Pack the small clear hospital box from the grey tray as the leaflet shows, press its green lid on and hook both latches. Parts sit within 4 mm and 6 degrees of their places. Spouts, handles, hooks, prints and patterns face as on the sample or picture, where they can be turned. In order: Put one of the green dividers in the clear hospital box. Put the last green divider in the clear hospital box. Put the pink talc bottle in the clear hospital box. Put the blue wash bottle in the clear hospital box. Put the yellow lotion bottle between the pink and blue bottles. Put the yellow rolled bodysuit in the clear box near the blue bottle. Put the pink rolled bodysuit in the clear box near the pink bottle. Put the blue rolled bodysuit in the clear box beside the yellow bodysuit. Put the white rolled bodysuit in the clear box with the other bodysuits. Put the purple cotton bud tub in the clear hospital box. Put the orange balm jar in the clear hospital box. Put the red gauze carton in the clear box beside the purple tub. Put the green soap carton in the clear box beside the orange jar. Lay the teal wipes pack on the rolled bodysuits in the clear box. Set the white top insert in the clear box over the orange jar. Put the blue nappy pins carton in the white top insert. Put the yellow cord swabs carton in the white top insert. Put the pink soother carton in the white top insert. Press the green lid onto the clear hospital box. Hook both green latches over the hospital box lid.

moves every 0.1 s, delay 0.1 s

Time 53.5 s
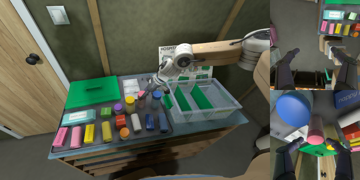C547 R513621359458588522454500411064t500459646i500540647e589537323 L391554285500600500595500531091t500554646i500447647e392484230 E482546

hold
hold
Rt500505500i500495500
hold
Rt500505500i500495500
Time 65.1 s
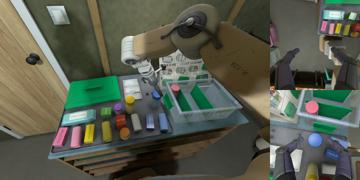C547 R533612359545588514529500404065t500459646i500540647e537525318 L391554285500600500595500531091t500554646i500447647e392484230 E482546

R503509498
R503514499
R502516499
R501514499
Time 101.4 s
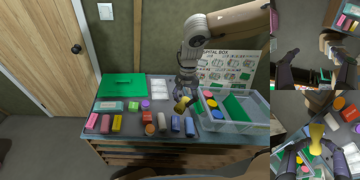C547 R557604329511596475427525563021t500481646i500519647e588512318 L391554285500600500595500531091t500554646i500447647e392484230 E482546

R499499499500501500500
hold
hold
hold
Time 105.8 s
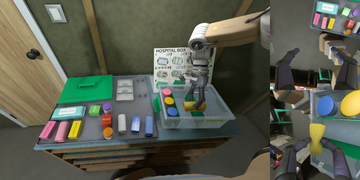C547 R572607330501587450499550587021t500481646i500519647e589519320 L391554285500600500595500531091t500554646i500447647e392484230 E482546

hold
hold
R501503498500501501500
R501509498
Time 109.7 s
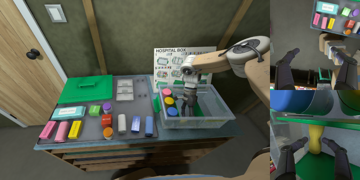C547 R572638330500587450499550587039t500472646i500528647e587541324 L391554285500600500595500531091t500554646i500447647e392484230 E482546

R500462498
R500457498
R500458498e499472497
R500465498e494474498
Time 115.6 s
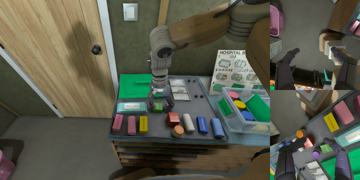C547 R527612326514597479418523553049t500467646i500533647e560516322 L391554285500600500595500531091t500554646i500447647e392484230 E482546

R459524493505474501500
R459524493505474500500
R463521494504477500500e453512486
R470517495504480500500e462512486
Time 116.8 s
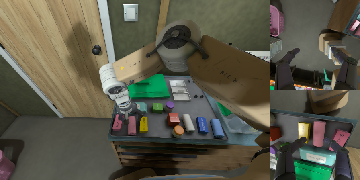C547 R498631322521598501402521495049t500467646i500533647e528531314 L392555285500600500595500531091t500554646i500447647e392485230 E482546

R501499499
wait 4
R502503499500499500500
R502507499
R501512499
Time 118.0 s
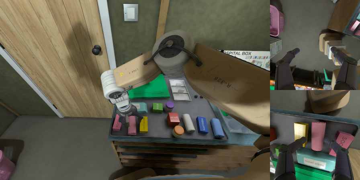C547 R498638322521598501402521495049t500467646i500533647e527539314 L392555285500600500595500531091t500554646i500447647e393484230 E482546

R501507499
R501504499
Rt500501500i500499500
R501500499t500504499i500494498
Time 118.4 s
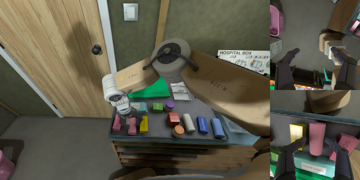C547 R498642322521598501402521495049t500467646i500533647e527541313 L392554285500600500595500531091t500554646i500447647e393484230 E482546

R500499499t500504500i500496500
R499499499t500504499i500494499
R499499499t500499500i500500501
Rt500503499i500495499
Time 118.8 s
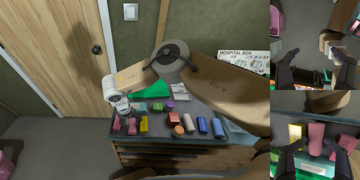C547 R497642322521598501402521495040t500471646i500528646e526541313 L392554285500600500595500531091t500554646i500447647e393484230 E482546

Rt500503500
hold
R501498499t500503500i500497499
Rt500503500i500497500
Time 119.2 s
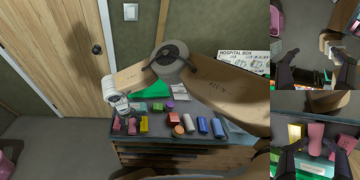C547 R497642322521598501402521495035t500473646i500525646e526541313 L392554285500600500595500531091t500554646i500447647e393484230 E482546

Ri500497500
Rt500502500i500497500
Rt500502500i500496500
Rt500503500
hold
Rt500503499i500496499
Rt500503499
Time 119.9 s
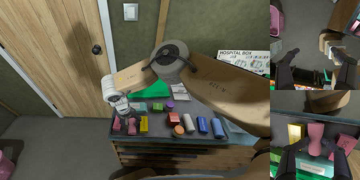C547 R497642322521598501402521495026t500478645i500520646e526541313 L392554285500600500595500531091t500554646i500447647e393484230 E482546

Ri500496499
Rt500502500
hold
Rt500502500
Ri500497500
hold
R502498499t500502500
R502493499i500497499
R502487500t500503500i500497499
R507479502500499500500
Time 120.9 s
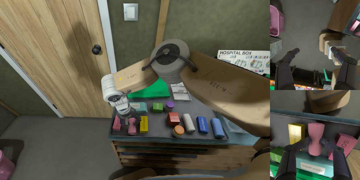C547 R497640322521598501402521494021t500480646i500518646e526539313 L392554285500600500595500531091t500554646i500447647e393484230 E482546

R515473505501497500500t500501500i500498500
R528472511501494501500i500499500
R541475517501491501500
R551480521501489501500e548476516
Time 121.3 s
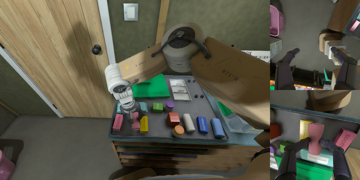C547 R506629326519598504403520488021t500481646i500519646e539529319 L392554285500600500595500531091t500554646i500447647e393484230 E482546

R558482524501488501500i500499500e551477512
R559484525501487501500e554480508
R558485524501487500500e555485504
R559484525502487500500e559494501
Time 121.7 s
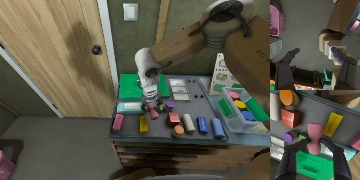C547 R530622337516598509406518470022t500481646i500519647e564520323 L391555285500600500595500531091t500554646i500447647e392484230 E482546

R560484525502488500500e560494495
R560485525502488500500e559498490
R558485525502487499500e555502487
R557484525503487499500
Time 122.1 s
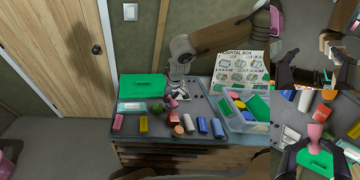C547 R555616348513598515413518454022t500481646i500519647e590519319 L391554285500600500595500531091t500554646i500447647e392484230 E482546

R558484525503487499500
R558484524503487499500e542508479
R556485523503488499500
R552486522503488498500e527510483
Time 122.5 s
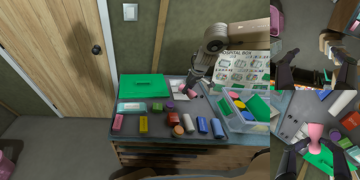C547 R577610359510597520423520440022t500481646i500519647e606520312 L391554285500600500595500531091t500554646i500447647e392484230 E482546

R544487519503490498500e518508488
R536489515502492498500
R527491512502493498500
R518493508502495499500
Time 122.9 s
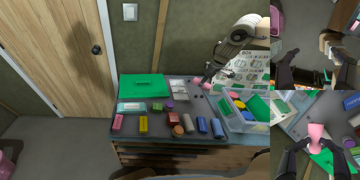C547 R598605369508597525434523429022t500481646i500519647e616524305 L391554285500600500595500531091t500554646i500447647e392484230 E482546

R511494504
R506496502501499499500
R502497500
hold
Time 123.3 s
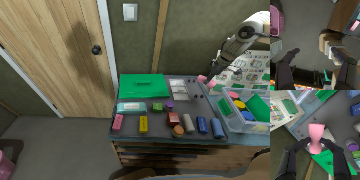C547 R603604371507596526436525427022t500481646i500519647e617524304 L391554285500600500595500531091t500554646i500447647e392484230 E482546

hold
hold
R500498499
B500500499
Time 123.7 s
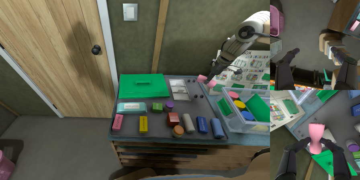C547 R603604371508596526437525427022t500481646i500519647e617524304 L391554285500600500595500531091t500554646i500447647e392484230 E482546

B501498489
B502493472
B503489456
B503487447
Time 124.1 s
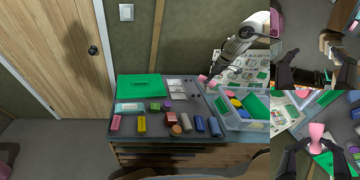C547 R604604371508596526437526427022t500481646i500519647e620524303 L391555286500600500595500531091t500554646i500447647e393485233 E482546

B503487446
B502490458
B502494474
hold
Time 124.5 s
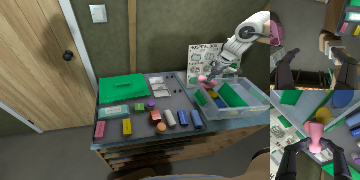C547 R603604371507596526436525427022t500481646i500519647e617524303 L391554285500600500595501531091t500554646i500447647e391484230 E482546

hold
hold
hold
hold
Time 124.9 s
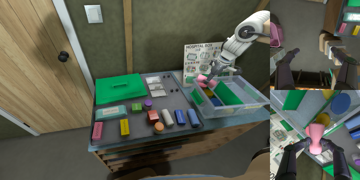C547 R603604371508596526437525427022t500481646i500519647e618524304 L391555285500600500595500531091t500554646i500447647e392484230 E482546

hold
hold
hold
R503498500501497500500
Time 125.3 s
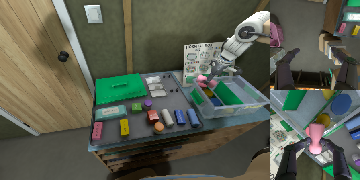C547 R603604371508596526437525427022t500481646i500519647e617524304 L391554285500600500595500531091t500554646i500447647e392484230 E482546

R508499501502493499500
R515500504503488498500e509510493
R522502507505482497500e513516490
R530503510507475496500e515517487
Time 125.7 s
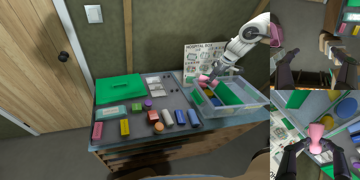C547 R608604373505595531448529420022t500481646i500519647e622528301 L391554285500600500595500531091t500554646i500447647e392484230 E482546

R535503511509471494500e516517484
R534503511509472493500
R530502510509476493500
R524501508508481494500
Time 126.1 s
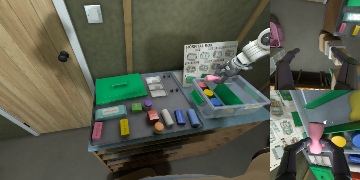C547 R622607379498591542486542410022t500481646i500519647e627534295 L391554285500600500595500531091t500554646i500447647e391485230 E482546

R518500505506485495500
R512499503505489496500
R508499501503493497500
R504499500502497498500
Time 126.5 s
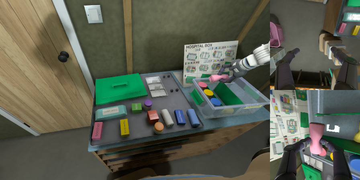C547 R630608382495587549506549413022t500481646i500519647e628535294 L391554285500600500595500531091t500554646i500447647e391485230 E482546

R501498500501499499500
hold
hold
hold
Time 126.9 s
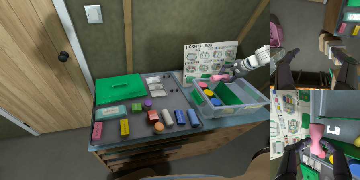C547 R631608383495587550510550414022t500481646i500519647e628535294 L391554285500600500595500531091t500554646i500447647e391485230 E482546

hold
hold
R498497498
hold
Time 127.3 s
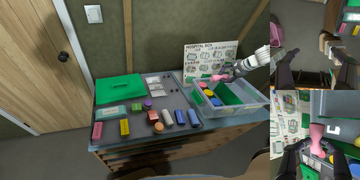C547 R631608382495587550510550414022t500481646i500519647e628535294 L391554285500600500595500531091t500554646i500447647e391485230 E482546

R498497498
hold
hold
hold
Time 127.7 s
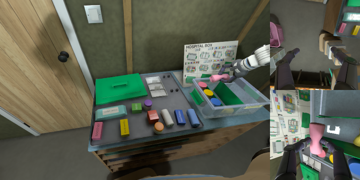C547 R630607382495587550510550414022t500481646i500519647e628535294 L391554285500600500595500531091t500554646i500447647e391485230 E482546

hold
hold
hold
hold
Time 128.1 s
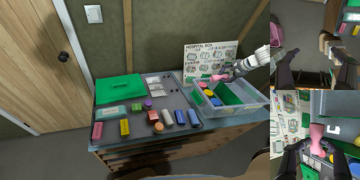C547 R630607382495587550510550414022t500481646i500519647e628535294 L391554285500600500595500531091t500554646i500447647e391485230 E482546

R500499499
R501502500
R503507500
R502517500500499501500
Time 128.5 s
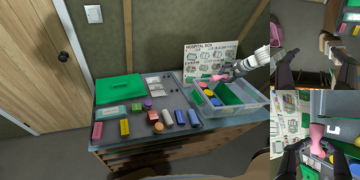C547 R631609383495587550510550414022t500481646i500519647e628536294 L391554285500600500595500531091t500554646i500447647e391485230 E482546

R500526499
R499535498
R499540498
R499539498
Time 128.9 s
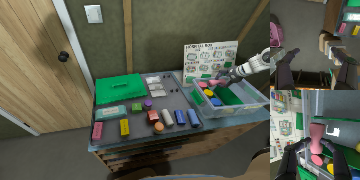C547 R631623383493587549510549414022t500481646i500519647e625541298 L391554285500600500595500531091t500554646i500447647e391485230 E482546

R499533499
R499526498
R499519498
R499512499
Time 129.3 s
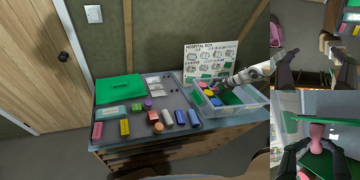C547 R631636383493587549510550414022t500481646i500519647e623546300 L391554285500600500595500531091t500554646i500447647e391485230 E482546

R499508499
R500504498
R499502498
hold
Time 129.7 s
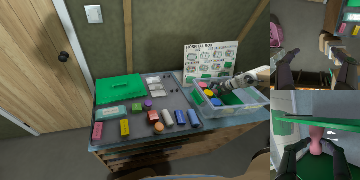C547 R631641383493587549510550414022t500481646i500519647e621549302 L391554285500600500595500531091t500554646i500447647e391485230 E482546

hold
hold
Rt500499500i500500499
Rt500496500i500503500
Rt500493500i500507500
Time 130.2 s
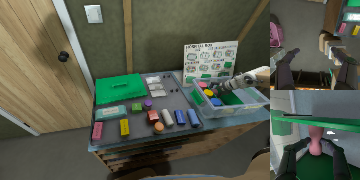C547 R631641383493587549510550414023t500480646i500519646e621549302 L391554285500600500595500531091t500554646i500447647e391485230 E482546

Rt500493500i500508500
Ri500506500
hold
hold
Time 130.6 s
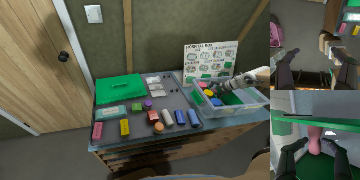C547 R631641383493587549510550414038t500472646i500527647e621549302 L391554285500600500595500531091t500554646i500447647e391485230 E482546

hold
hold
hold
R500492499
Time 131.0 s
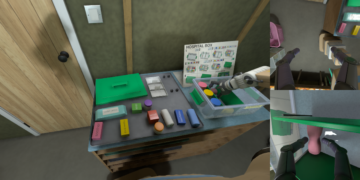C547 R631641383493587549510550414038t500472646i500527647e621549302 L391554285500600500595500531091t500554646i500447647e391485230 E482546

R500485499
R499475498
R499465498
R499458499
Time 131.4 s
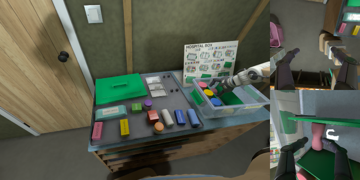C547 R631632383493587550510550414038t500472646i500528647e624544299 L391554285500600500595500531091t500554646i500447647e391485230 E482546

R499456498
R499462498
R498470497500499499500
R494478493498496497500
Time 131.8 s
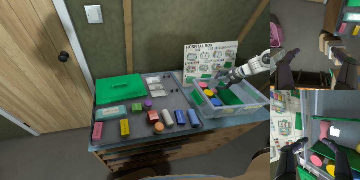C547 R631617383493586550511550414038t500472646i500528647e627539296 L391554285500600500595500531091t500554646i500447647e391485230 E482546

R488483487496491494500t500494500i500506500
R479488479495484491500t500492500i500507500
R472491472493479489500i500507500
R465494465490473487500
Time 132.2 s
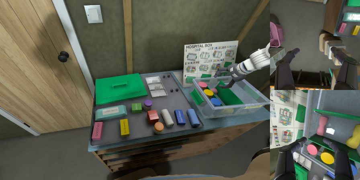C547 R625611376495590544531543415049t500466646i500532647e629537292 L391555285500600500595500531091t500554646i500447647e391485230 E482546

R460497459488467486500
R456498455487463487500
R455498455487462488500
R455499455487462490500
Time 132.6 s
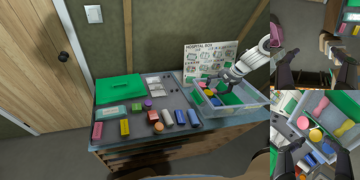C547 R608611358497596526575520437054t500464646i500535647e630536291 L391555286500600500595500531091t500554646i500447647e391485230 E482546

R457501457486464493500
R462506461487468495500
R467512466489472497500
R475520474491479499500
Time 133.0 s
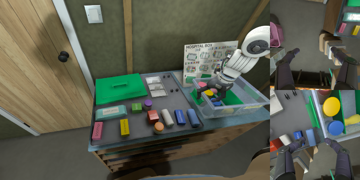C547 R591612341500600508598502481054t500464646i500535647e626533296 L391555286500600500595500531091t500554646i500447647e392484230 E482546

R483527482494486500500
R491529490497493500500
R496526496499497500500
R498519498e495502506
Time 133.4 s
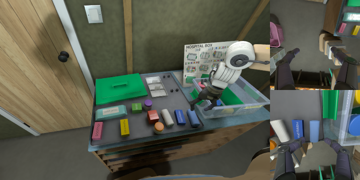C547 R585624334500600501600500499054t500464646i500535647e622535301 L391554285500600500595500531091t500554646i500447647e392485230 E482546

R500512498e498501503
R500506499
R500503498
hold
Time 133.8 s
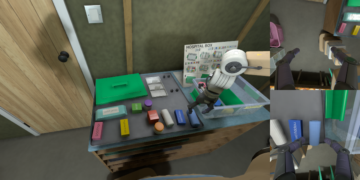C547 R585630334500600501600500500054t500464646i500535647e621536303 L391555285500600500595500531091t500554646i500447647e392485230 E482546

hold
hold
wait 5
R499502500
R499507500499500500500
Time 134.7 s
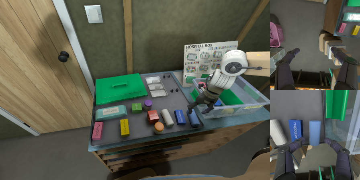C547 R585631334500600501600500500054t500464646i500535647e621536303 L391555285500600500595500531091t500554646i500447647e392485230 E482546

R499512500
R499516500
R499516499
R499514498e497511502
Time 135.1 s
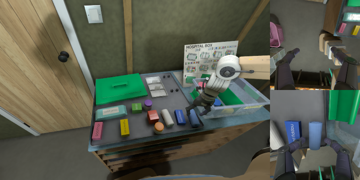C547 R585637335500600499600500500054t500464646i500535647e619538305 L391555285500600500595500531091t500554646i500447647e392485230 E482546

R500510498
R501507499
R500504499
R499501499
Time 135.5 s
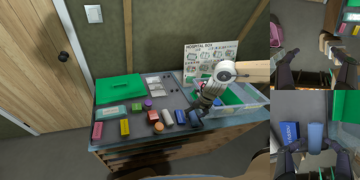C547 R585641335500600499600500500054t500464646i500535647e619541306 L391554285500600500595500531091t500554646i500447647e392484230 E482546

hold
hold
Rt500506500i500494500
Rt500512500i500488500
Rt500512500i500488500
